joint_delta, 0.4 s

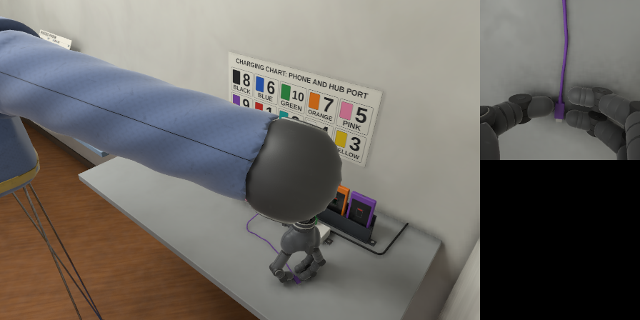R joints 73 68 -106 96 -65 -10 137, 597 -590 856, -8 -4 -100, 94 -35 -6, 15, tips 0 -19 158, 15 18 160, -15 18 160. Torso joints 913. Base. Camera 35 -951 1661, 58 61 -54, 73 -69 1

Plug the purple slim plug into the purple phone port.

R498499501498502500499501t500500501i500500500m500500500 B500500500
